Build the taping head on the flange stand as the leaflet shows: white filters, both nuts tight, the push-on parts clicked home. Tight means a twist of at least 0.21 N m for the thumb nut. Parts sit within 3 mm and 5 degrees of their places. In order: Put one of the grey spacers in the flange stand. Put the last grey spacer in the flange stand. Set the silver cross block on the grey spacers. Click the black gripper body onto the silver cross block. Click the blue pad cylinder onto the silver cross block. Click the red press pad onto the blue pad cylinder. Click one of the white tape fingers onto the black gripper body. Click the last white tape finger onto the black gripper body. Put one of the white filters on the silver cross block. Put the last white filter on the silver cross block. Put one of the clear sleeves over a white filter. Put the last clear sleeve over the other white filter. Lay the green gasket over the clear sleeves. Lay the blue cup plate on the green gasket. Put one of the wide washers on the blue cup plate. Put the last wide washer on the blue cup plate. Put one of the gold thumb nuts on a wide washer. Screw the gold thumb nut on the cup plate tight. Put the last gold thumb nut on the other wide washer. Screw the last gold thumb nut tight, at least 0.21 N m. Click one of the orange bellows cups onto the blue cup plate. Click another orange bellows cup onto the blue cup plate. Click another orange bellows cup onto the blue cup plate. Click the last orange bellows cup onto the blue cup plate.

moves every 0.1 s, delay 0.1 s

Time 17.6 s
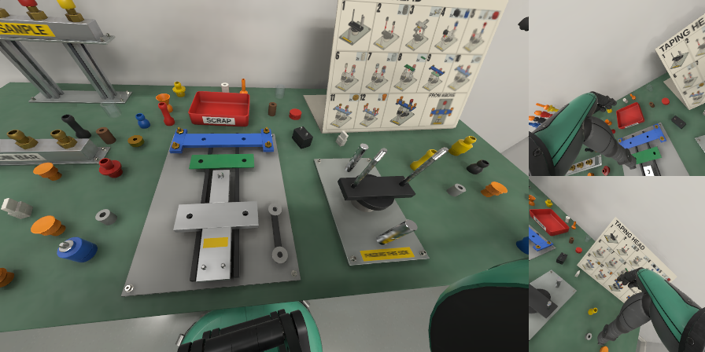C553 R594509308500600501477499597096t515488623i521606624m504606625r487607622l472604602e634527246 L507495324500600501522501403096t515512623i521394624m504394625r487393622l472396602e442478259 E487537

hold
R500496499 L500496499e500503505
R500488498501500500500e500493503 L501487497501500500500e501506512
R501479497e500486505 L501478496e504504515
R500473497e500478504 L500472497501500500500e508500513
R500473498e500476501 L500474499e510497510
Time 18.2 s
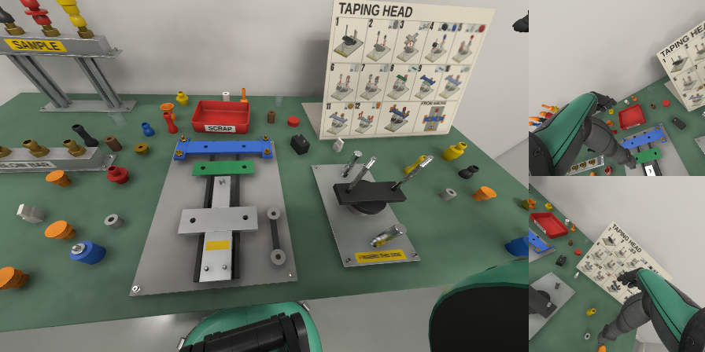C551 R594508311499600502477498597096t515488623i521606624m504606625r487607622l472604602e632531252 L506494326500600502522502403096t515512623i521394624m504394625r487393622l472396602e443488268 E487537

R500478499e500478499 L500479500e509496507
R500481501e501479497 L500483501e508495505
R500485502e501481496 L499485502e507496505
R499487502e501483496 L499488503499500500500e508499506
R499492502500500500500e501488497 L499494503e508505507
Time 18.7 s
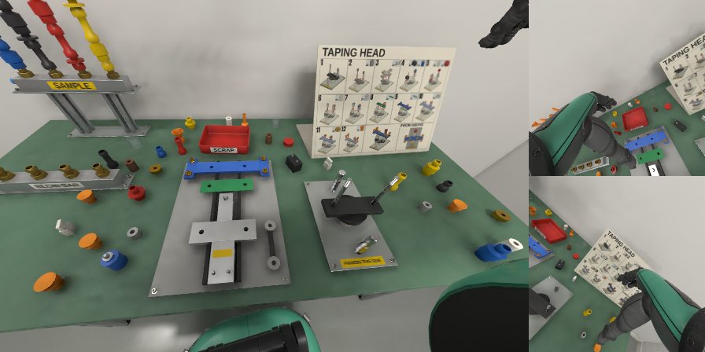C548 R592512317499600501476499597096t515488623i521606624m504606625r487607622l472604602e631532257 L504498333500600501522501403096t515512623i521394624m504394625r487393622l472396602e446499276 E487537

R499499502e500496500 Le506508507
hold
R500499501500500500500
L500500500
hold
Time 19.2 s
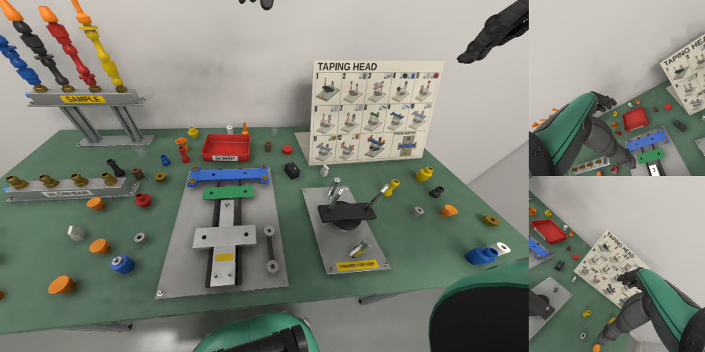C547 R592515319500600501476499597096t515488623i521606624m504606625r487607622l472604602e631534258 L504501334500600501523501403096t515512623i521394624m504394625r487393622l472396602e447504279 E487537

hold
R500500500
R499502501500500501500
R498503502499501502500
R498504503499501502500
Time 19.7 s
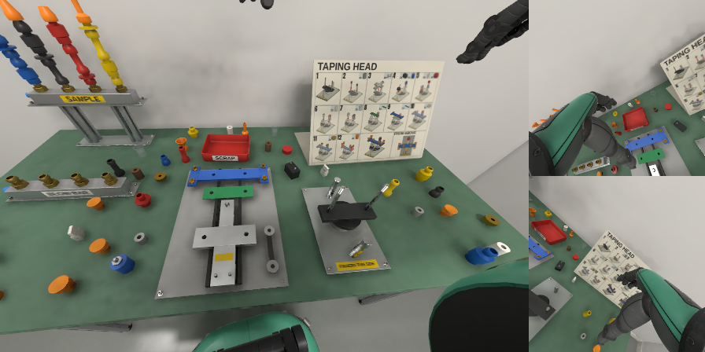C547 R591516320498600500477499597096t515488623i521606624m504606625r487607622l472604602e631534258 L504501334500600501523501403096t515512623i521394624m504394625r487393622l472396602e447504279 E487537

R497505505499501502500e499505504 Le500500500
R495507506500501503500e498509506
R494507507500500503500e498509506
R492509508499500504500e498507505
R490509508499500504500e497507507
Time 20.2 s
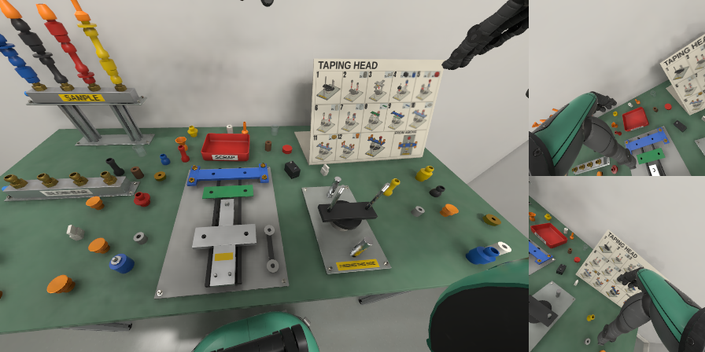C547 R588520324492600498478500598096t515488623i521606624m504606625r487607622l472604602e630537260 L504501334500600501522501403096t515512623i521394624m504394625r487393622l472396602e447504279 E487537

R487510509499500504500e496507509
R484509510499499504500e496507510
R481509511499498504500e495507512
R478509511499498503500e494507514
R475508511499498503500e492505517
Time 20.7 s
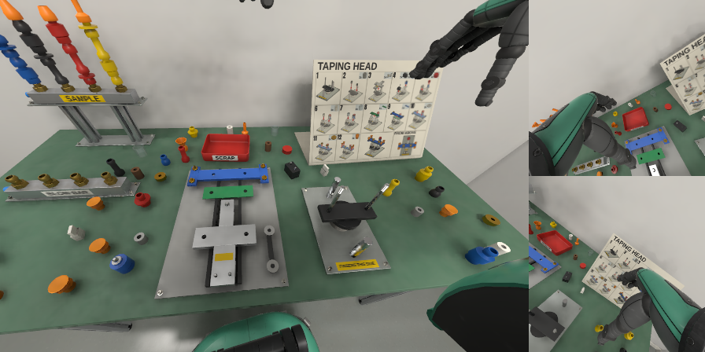C547 R579525329487599496476501597096t515488623i521606624m504606625r487607622l472604602e628541266 L504501334500600501523501403096t515512623i521394624m504394625r487393622l472396602e447504279 E487537

R472507510500497502500e492504517
R470506509500496501500e492502517
R469504508500496501500
R468503507500496500500e490497519
R468503506501496499500e491493516
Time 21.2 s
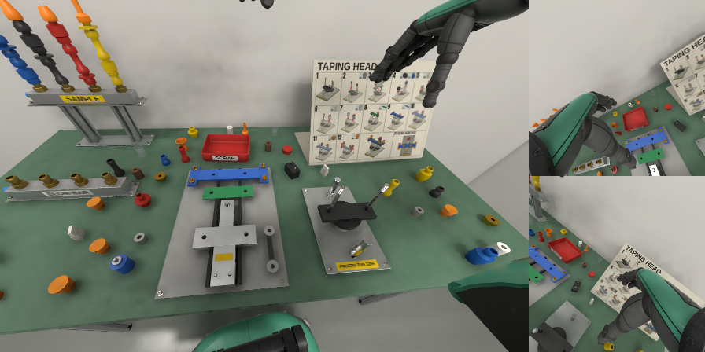C547 R563528333486599494469501595096t515488623i521606624m504606625r487607622l472604602e623541275 L504501334500600501523501403096t515512623i521394624m504394625r487393622l472396602e447504279 E487537

R468502505501496499500e492492514
R470501503502496498500e492490513
R472501501502497497500e492489513
R474501501502498497500e493488511
R477501501502498497500e493486509
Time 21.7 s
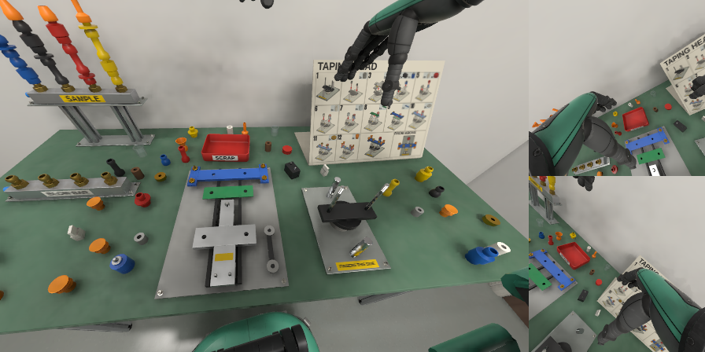C548 R548528335491600496464501593096t515488623i521606624m504606625r487607622l472604602e618535283 L504501334500600501523501403096t515512623i521394624m504394625r487393622l472396602e447504279 E487537

R480501500502498497500e494487507
R483501499502498496500e494489507
R486501500502499496500e495490506
R489500500502499497500e497490503
R491500500501499498500e498492502
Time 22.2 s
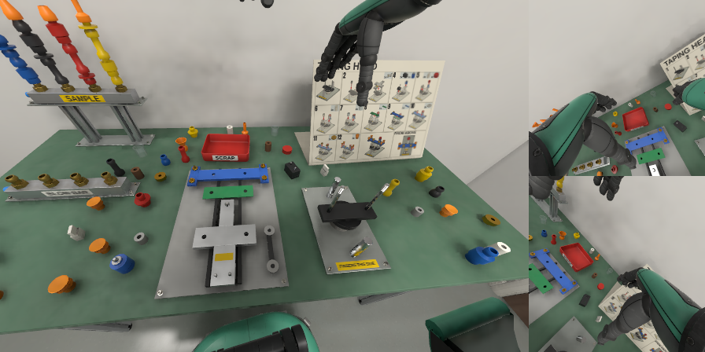C547 R539529335498600499461500592096t515488623i521606624m504606625r487607622l472604602e615529286 L504501334500600501523501403096t515512623i521394624m504394625r487393622l472396602e447504279 E487537

R493500499501500498500e497491502
R496500499
R498500500
R499500500
hold
hold
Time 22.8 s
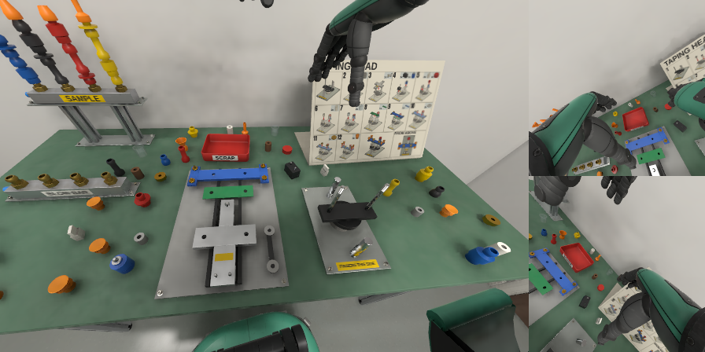C547 R538529335500600500461500592096t515488623i521606624m504606625r487607622l472604602e615527287 L504501334500600501523501403096t515512623i521394624m504394625r487393622l472396602e447504279 E487537

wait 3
Li501500500r500513502l500503502
Li502500500m501500500r500540494l502524507
Lm502500500r502561468l506556494
Li502500500m502500500r503552450l507561465
Lr502525454l504539454
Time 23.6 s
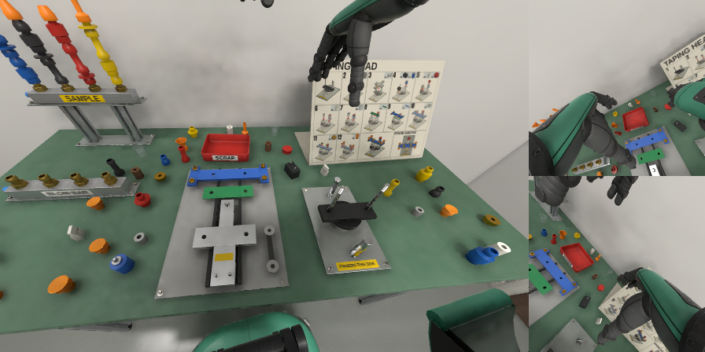C547 R538529335500600500461500592096t515488623i521606624m504606625r487607622l472604602e615527287 L504501334500600501523501403096t515512623i523394624m506394625r489455593l477451597e447504279 E487537

Lr501505474l502510464
Ll500500488
Ll501500498
Lr500500498l501500498 B498498494
Ll501500498 B493494481
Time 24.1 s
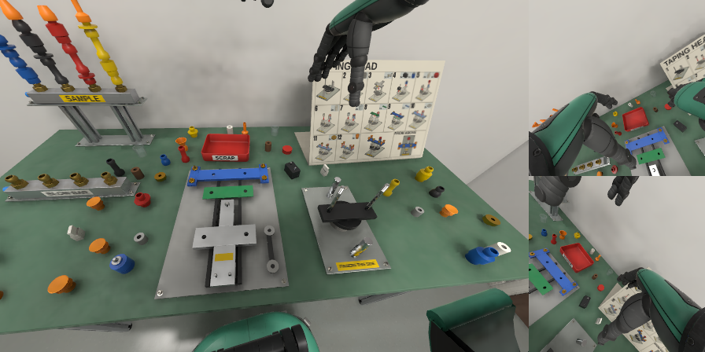C548 R538529335500600500461500592096t515488623i521606624m504606625r487607622l472604602e615527288 L504501334501600501523501403096t515512623i524395624m506394625r490460567l479462562e447504278 E487537

Lr500500499 B486489465
Ll500500499 B480484450
B476480439
B473479432
Ll500499499 B472478429
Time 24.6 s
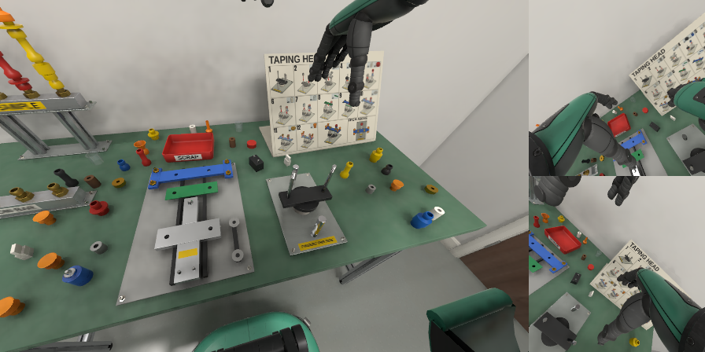C548 R538530335500600500461500592096t515488623i521606624m504606625r487607622l472604602e614527287 L504501334500600501522501403096t515512623i524395624m506394625r490460566l479462560e447504279 E487537

B474479432
B477481440
B481485451
B487489465
B494495483
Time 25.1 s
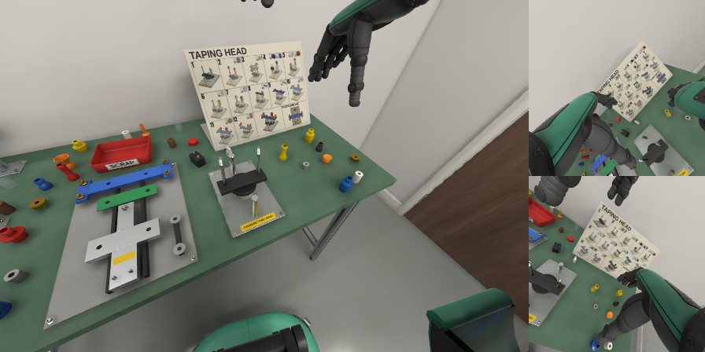C547 R538529335499600500461500592096t515488623i521606624m504606625r487607622l472604602e613527288 L504501334500600501523501403096t515512623i524395624m506394625r490460566l479461560e446504279 E487537

hold
hold
hold
hold
hold
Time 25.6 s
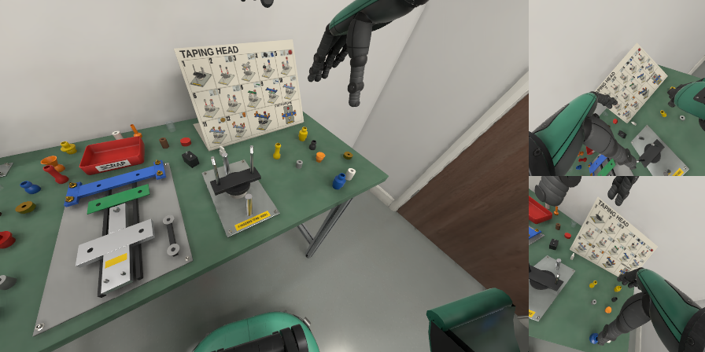C547 R538529335500600500461500592096t515488623i521606624m504606625r487607622l472604602e615527287 L504501334500600501523501403096t515512623i524395624m506394625r490460566l479461560e447504279 E487537

hold
hold
E501500
E514496
E541490
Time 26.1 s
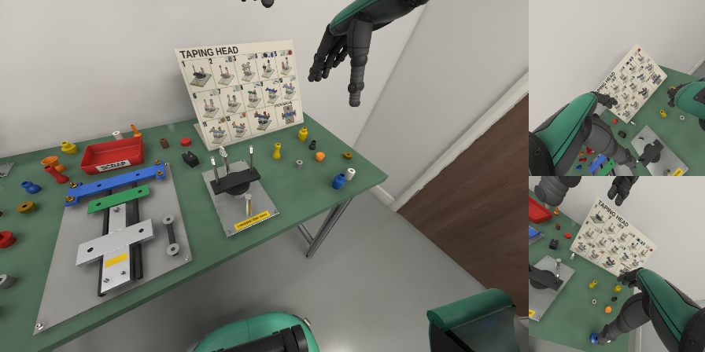C547 R541530334500600500463500593096t515488623i521606624m504606625r487607622l472604602e616527284 L507501334500600501520501402096t515512623i524395624m506394625r490460566l479461560e449504280 E488537

E570482
E589478
E586478
E561484
hold
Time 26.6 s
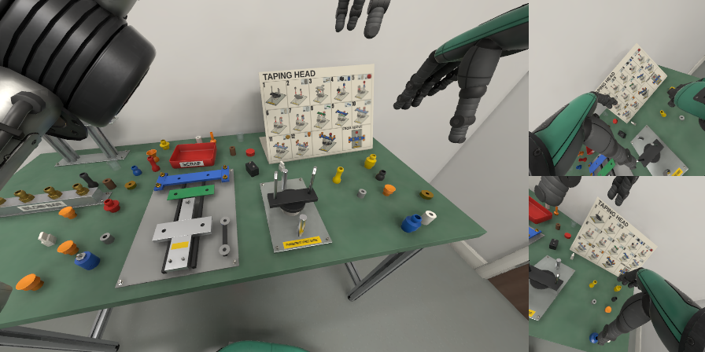C542 R576532314500600500499500600096t515488623i521606624m504606625r487607622l472604602e629530240 L544503326501600501484501401096t515512623i524395624m506394625r490460566l479461560e471506296 E509532

hold
hold
hold
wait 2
L490501499500502500500t500498500i500504501m500502500e486499504
L478503498500503500500t500493501i500510501m500507500e471499508
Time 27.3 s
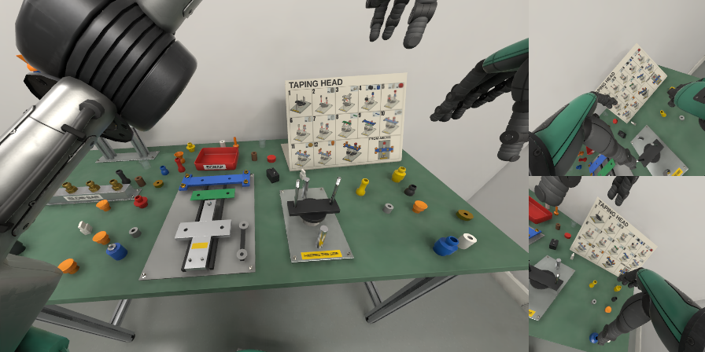C541 R580532311500600500503500600096t515488623i521606624m504606625r487607622l472604602e629530235 L547504324501600501478501402096t515512623i524396625m506394625r490460566l479461560e472506298 E512531

L465510497500505500500t500489501i500514501m500512500e456503512
L457519496500507500500t500485501i500512500m500512500e443504511
L453525495499508500500t500488500i500511500m500512500e434504506
L453527495499508501500t500488500i500511500m500512500e432502498
L453528495499508501500t500487500i500511500m500512500e435503492
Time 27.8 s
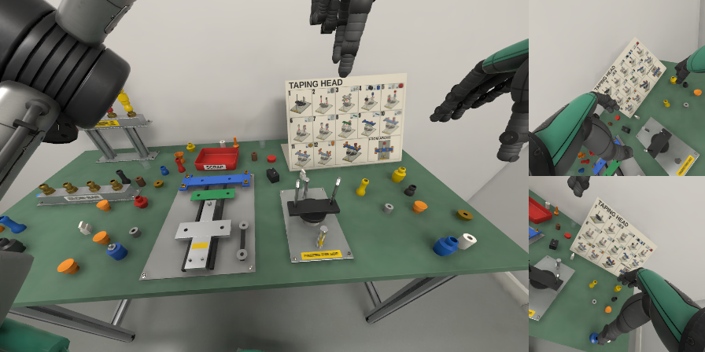C541 R580532311500600500503500600096t515488623i521606624m504606625r487607622l472604602e629530235 L529512322501600501468502405068t515495624i524413626m506410625r490460566l479461560e442508302 E512531

L454528494499508500500t500488500i500510500m500512500e439512490
L454528494499508500500t500496500i500505500m500505500e444521489
L454529495499507500500t500497500i500503500m500505500
L455529496499507501500t500499500i500502500m500501500
L455530496499508501500t500489499i499507499m500506499r500500498l500500499
